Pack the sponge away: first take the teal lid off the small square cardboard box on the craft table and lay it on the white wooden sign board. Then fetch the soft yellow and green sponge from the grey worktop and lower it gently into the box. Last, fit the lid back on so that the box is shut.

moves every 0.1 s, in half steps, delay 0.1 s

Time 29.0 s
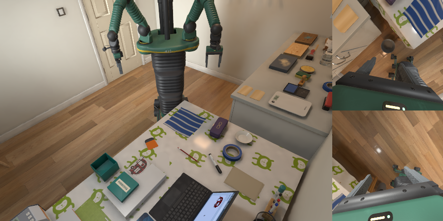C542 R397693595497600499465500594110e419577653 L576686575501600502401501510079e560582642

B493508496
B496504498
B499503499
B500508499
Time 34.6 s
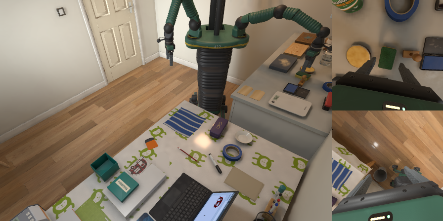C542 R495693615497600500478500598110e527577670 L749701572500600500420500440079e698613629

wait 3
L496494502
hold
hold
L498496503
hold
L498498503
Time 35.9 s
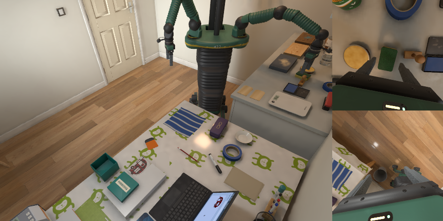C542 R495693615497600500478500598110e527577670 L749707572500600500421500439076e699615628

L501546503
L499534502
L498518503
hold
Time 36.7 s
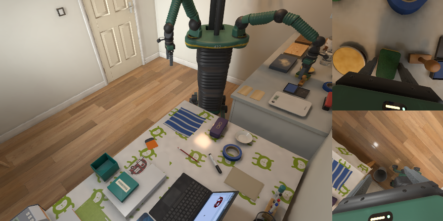C542 R495693615497600500478500598110e527577670 L749717572500600500420500439063e700620627

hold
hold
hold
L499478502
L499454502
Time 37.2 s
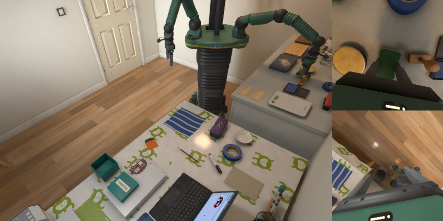C542 R495693615497600500478500598110e527577670 L749716572500600500420500439049e700620627

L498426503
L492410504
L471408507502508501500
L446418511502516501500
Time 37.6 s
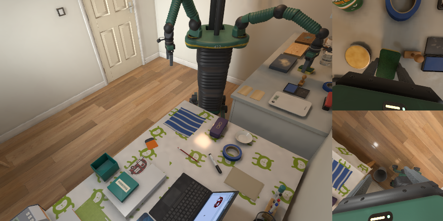C542 R495693615497600500478500598110e527577670 L748701572500600499420500440058e698613629

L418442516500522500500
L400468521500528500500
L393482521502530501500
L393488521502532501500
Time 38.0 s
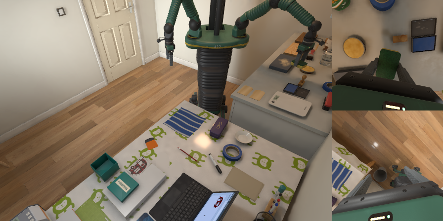C542 R495693615497600500478500598110e527577670 L733692575500600499412500453060e689597635

L393488521502532501500e457452531
L393488521500530500500
L393488521500530500500
L395488522502532501500
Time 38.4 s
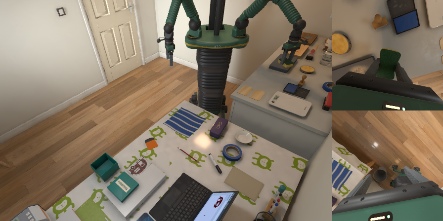C542 R495693615497600500478500598110e527577670 L708689580501600499403500477049e678585641

L393488521502532501500
L394488519501530503500
L396488520501530503500
L398488522502530501500
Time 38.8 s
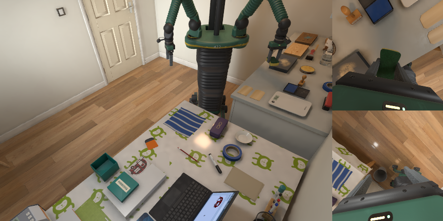C542 R495693615497600500478500598110e527577670 L688688583500600499400500497049e669578648

L401488519502530501500
L410490518502526501500
L431492515499520502500
L454494510499514502500
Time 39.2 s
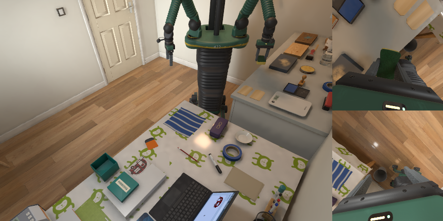C542 R495693615497600500478500598110e527577670 L665686588500600500402500520049e661575653

L477494506
L493498503502502501500
hold
hold
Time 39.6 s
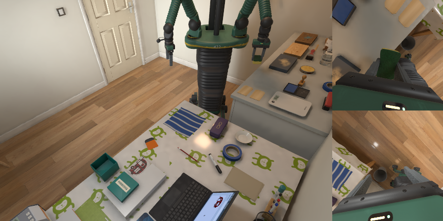C542 R495693615497600500478500598110e527577670 L661685589500600500403500525049e659574654

L503496502
hold
L503496502
L506498502
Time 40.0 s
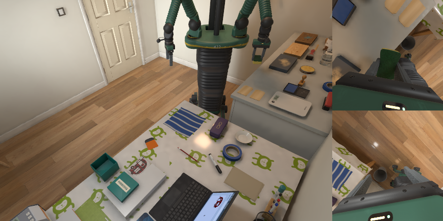C542 R495693615497600500478500598110e527577670 L661685589500600500403500525049e660574654

hold
hold
hold
hold
B500497501
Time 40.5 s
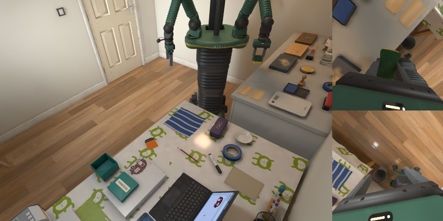C542 R495693615497600500478500598110e527577670 L662685588500600500403500525049e660574654

B501490502
B502480503
B503471504
B504462506
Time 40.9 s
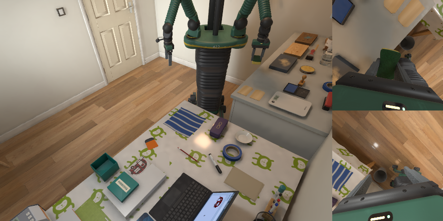C542 R492693615496600500478500597110e523577670 L658686589499600500403499524049e656574654

B504454507
B505448508
B506443509
B506439510
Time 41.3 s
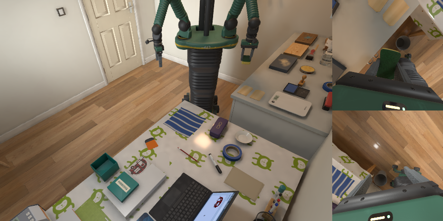C542 R471693613497600499476500597110e503577668 L638685591500600500402500522049e637574656

B506435510
B507433510
B507433510
B506434510
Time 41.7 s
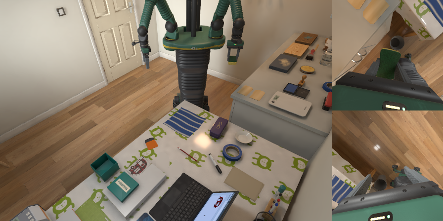C542 R444693609497600499472500596110e476577666 L612685592500600500402500519049e610574657

B506436510
B506439510
B506444509
B505450508
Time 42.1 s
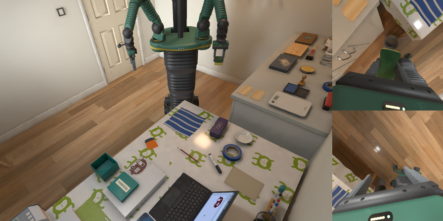C542 R419694604498600499470500595110e449577662 L587685593500600500401500516049e583574658

B504457506
B503464505
B503473504
B502482503
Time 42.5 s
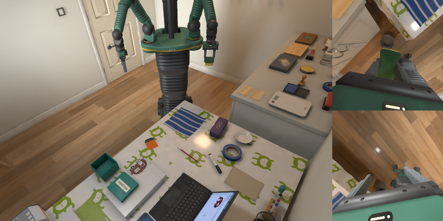C542 R403694601498600499468500595110e430577659 L572685593500600500401500514049e564574658

B501492501
B501497501
B504496502
B507492504
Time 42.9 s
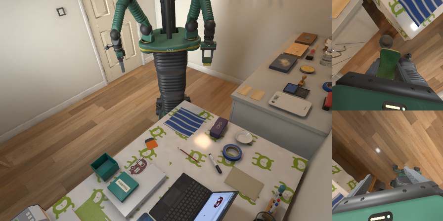C542 R400693600497600499467500594110e426577658 L568685592500600500401500513049e559574657

B511488506
B514483508
B518479509
B521476511
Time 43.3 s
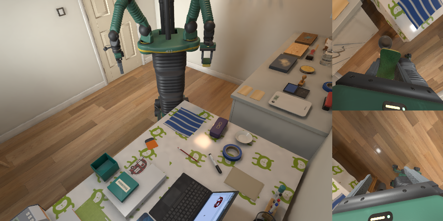C542 R396693593497600499465500594110e421577652 L565686589499600500401499511049e555574654

B524473513
B527470514
B530467515
B533464517
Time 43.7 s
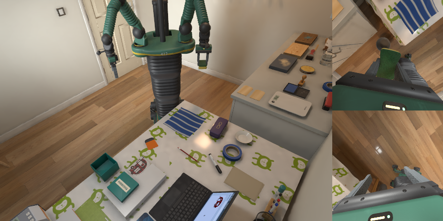C542 R388693578497600499462500592110e410577639 L556685580500600500400500507049e544574645

B535461519
B538458520
B540455520
B542453521
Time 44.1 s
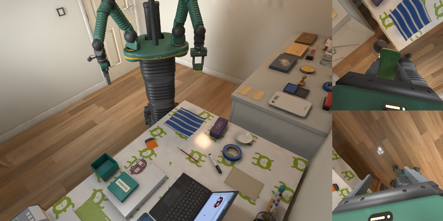C542 R378693555497600499456500590110e397577618 L546685567500600500400500501049e530574632

B543452523
B545451524
B546449524
B548448525
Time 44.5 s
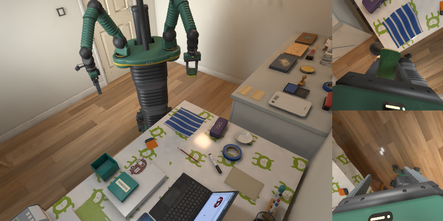C542 R368693530498600499451500587110e382577592 L535685553500600500400500495049e514574615

B549447525
B549446525
B548446525
B549446525
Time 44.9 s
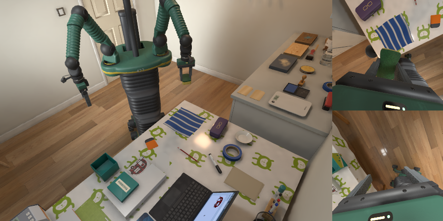C542 R357693495498600499443500582110e367577561 L521685532500600500401500487049e497574595

B549446525
B548447525
B547448525
B546449524
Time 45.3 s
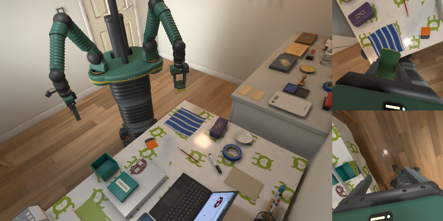C542 R349694462498600499437500578110e355577530 L510685512500600500402500479049e481574573

B545451523
B544452523
B542454522
B539456521
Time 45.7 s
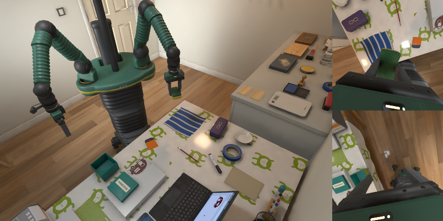C542 R345693432498600498432500573110e346577499 L502685494500600500404500472049e469574552

B537459519
B535461518
B532464517
B529467516
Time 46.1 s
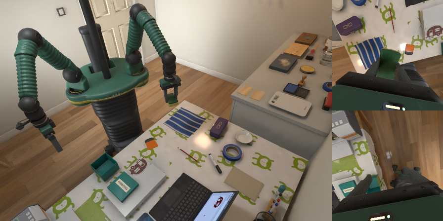C542 R343694410498600498428500569110e340577473 L497685480500600500406500467049e459574533

B527470514
B524473512
B520477511
B517481509
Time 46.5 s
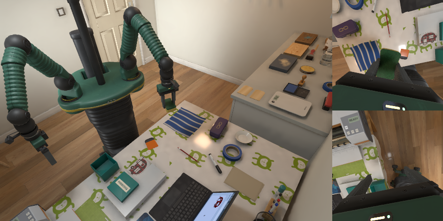C542 R343694389498600498425500566110e336577454 L493685466500600500407500462049e453574520

B514485507
B510488505
B507492504
B503496502
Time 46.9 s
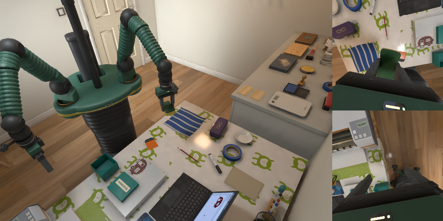C542 R343694381498600498423500564110e335577445 L491685461500600500408500460049e450574512

hold
hold
hold
hold
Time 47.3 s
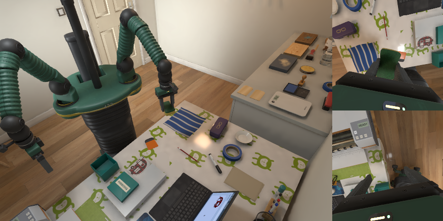C542 R343693380498600498423500564110e335577443 L491685461500600500408500460049e450574512

hold
hold
hold
hold
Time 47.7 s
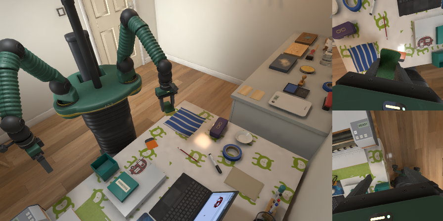C542 R343693380498600498423500564110e335577443 L491685461500600500408500460049e450574511

L483502493500506500500
L464510482500512500500
L438516470500518500500
L421522460500524500500
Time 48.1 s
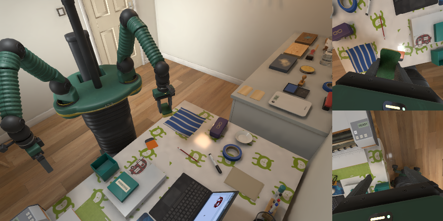C542 R343693380498600498423500564110e335577443 L486687458500600500406500466049e449574511

L410524455500528500500
L405526451500528500500
L406526450497528501500
L406526452499530502500
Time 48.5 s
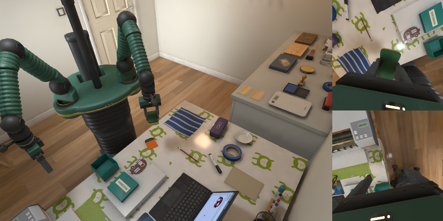C542 R343693380498600498423500564110e335577443 L469692449500600501402500483049e447575506

L406526452499530502500
L406526452499530502500
L406526452497528501500
L408526451498528499500
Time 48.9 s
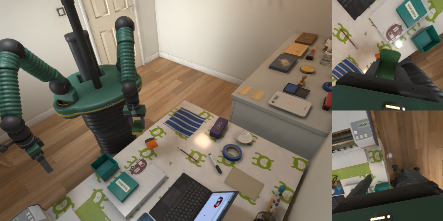C542 R343693380498600498423500564110e335577443 L447699437500600500400500507049e445578496

L408526451500530500500
L408526451499530502500
L406528452499528502500
L408530454497528501500
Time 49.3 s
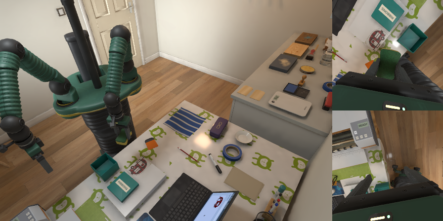C542 R343693380498600498423500564110e335577443 L427706426500600501404500528049e441584484

L411538453497530501500
L414546455499530502500
L421554460499530502500
L429558463497530501500
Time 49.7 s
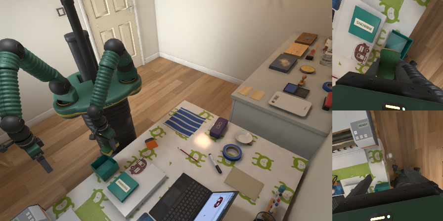C542 R343693380498600498423500564110e335577443 L410713417500600501411500546049e434594471

L443554470497524501500
L457544478497518501500e482552466
L475530487497512501500e496538478
L487516494499508502500e500524486
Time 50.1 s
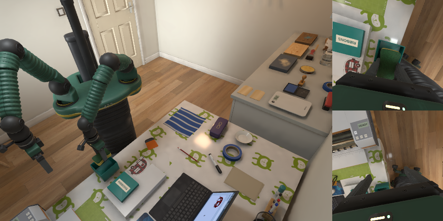C542 R343693380498600498423500564110e335577443 L396726410500600501422500562049e427607462

L494506498499504502500e500512493
Le499506497
L499498502
hold
